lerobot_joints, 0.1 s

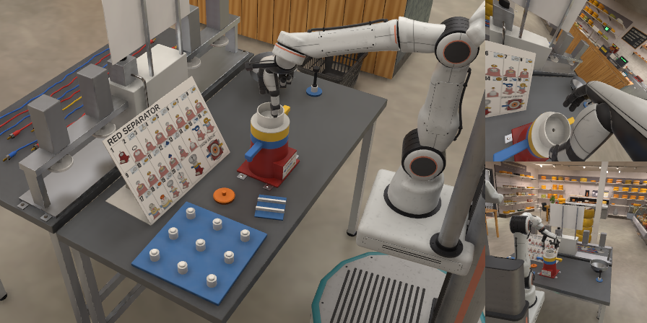R joints -8 -8 113 -60 75 60, 543 -50 1039, 0 -1 -100, 53 -85 1, 99, tips 21 6 177, 34 126 178, 9 126 178, -14 57 93, -30 56 84. Torso joints 424. Base. Camera 53 1395 2086, 28 -71 -65, -93 -37 0
{"j1.pos": -7.9, "j2.pos": -7.9, "j3.pos": 113.3, "j4.pos": -59.6, "j5.pos": 74.7, "j6.pos": 59.5, "grip.pos": 72, "thumb_x.pos": 20.9, "thumb_y.pos": 6.2, "thumb_z.pos": 176.6, "index_x.pos": 34.1, "index_y.pos": 126.3, "index_z.pos": 177.9, "middle_x.pos": 9.1, "middle_y.pos": 126.0, "middle_z.pos": 178.1, "ring_x.pos": -14.1, "ring_y.pos": 57.4, "ring_z.pos": 93.4, "little_x.pos": -30.2, "little_y.pos": 55.8, "little_z.pos": 84.4, "t1.pos": 424.4, "forward.pos": 0.0, "left.pos": 0.0, "turn_left.pos": 0.0}

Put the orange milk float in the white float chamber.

{"j1.pos": -8.7, "j2.pos": -7.5, "j3.pos": 112.7, "j4.pos": -60.4, "j5.pos": 76.4, "j6.pos": 60.5, "grip.pos": 71, "thumb_x.pos": 21.0, "thumb_y.pos": 9.3, "thumb_z.pos": 176.6, "index_x.pos": 34.1, "index_y.pos": 123.4, "index_z.pos": 177.9, "middle_x.pos": 9.1, "middle_y.pos": 123.1, "middle_z.pos": 178.1, "ring_x.pos": -14.1, "ring_y.pos": 57.4, "ring_z.pos": 92.8, "little_x.pos": -30.6, "little_y.pos": 55.9, "little_z.pos": 84.0, "t1.pos": 424.4, "forward.pos": 0.0, "left.pos": 0.0, "turn_left.pos": 0.0}
